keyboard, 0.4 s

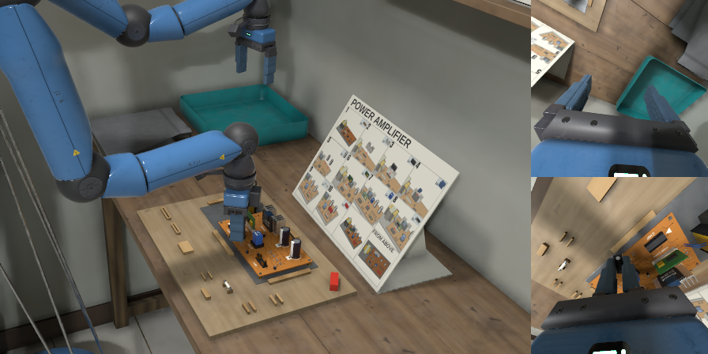R -26 802 1165, 0 100 -1, 12 1 99, 15. L -3 594 1589, 0 100 0, -68 0 73, 94. Base. Camera 870, 2 49 87, 100 -4 0

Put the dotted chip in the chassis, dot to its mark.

R> a4 w42 e41 x15
